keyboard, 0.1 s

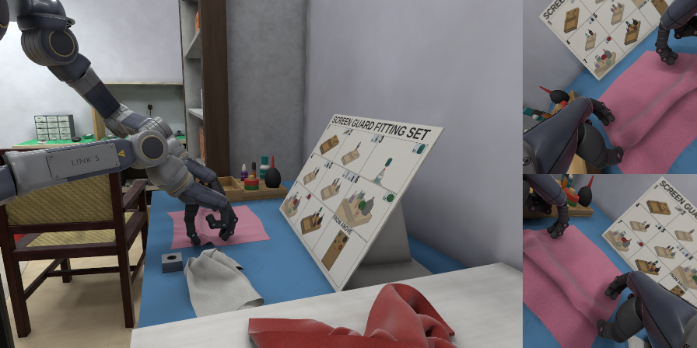R -110 295 671, 4 100 3, 89 -5 45, 44, tips 15 16 123, 24 75 125, 7 75 125, -10 40 66, -21 39 60. L -159 295 874, 4 100 0, -100 4 -6, 46, tips 15 -14 124, 23 -75 125, 6 -75 125, -10 -40 66, -22 -39 60. Base. Camera 310, 0 23 97, 100 0 0

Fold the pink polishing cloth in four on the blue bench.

R> a1 s1 z23 thumb 0 -2 0 index 0 1 0 middle 0 2 0 L> a1 z20 thumb 0 1 0 index 0 -1 0 middle 0 -1 0
